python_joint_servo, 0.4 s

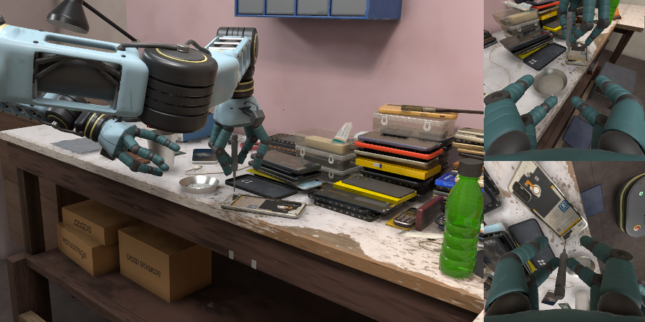R joints 76 38 -71 77 -103 90 55, 583 -208 793, 10 8 -99, -95 31 -7, 44, tips 19 -30 131, 19 30 131, -19 10 129, -19 -14 131. L joints 61 37 -86 108 -154 25 -48, 514 -62 777, 52 -74 -42, -82 -57 0, 87, tips 19 52 131, 19 -51 131, -19 -18 131, -19 18 131. Torso joints 540. Camera -100 -897 1070, 68 68 -27, 71 -71 1
right.servo_j([1.322, 0.662, -1.233, 1.348, -1.802, 1.568, 0.951])
right.gripper.move(0.044)
right.move_thumb(0.019, -0.030, 0.131)
right.move_index(0.019, 0.030, 0.131)
right.move_middle(-0.019, 0.010, 0.129)
right.move_ring(-0.019, -0.014, 0.131)
left.servo_j([1.064, 0.649, -1.502, 1.887, -2.688, 0.435, -0.836])
left.gripper.move(0.087)
left.move_thumb(0.019, 0.052, 0.131)
left.move_index(0.019, -0.051, 0.131)
left.move_middle(-0.019, -0.018, 0.131)
left.move_ring(-0.019, 0.018, 0.131)
torso.move(0.540)

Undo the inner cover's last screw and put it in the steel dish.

right.servo_j([1.300, 0.600, -1.218, 1.413, -1.941, 1.665, 2.144])
right.move_middle(-0.019, -0.005, 0.122)
right.move_ring(-0.019, 0.004, 0.123)
left.gripper.move(0.086)
left.move_thumb(0.019, 0.051, 0.131)
left.move_middle(-0.019, -0.018, 0.130)
left.move_ring(-0.019, 0.018, 0.130)
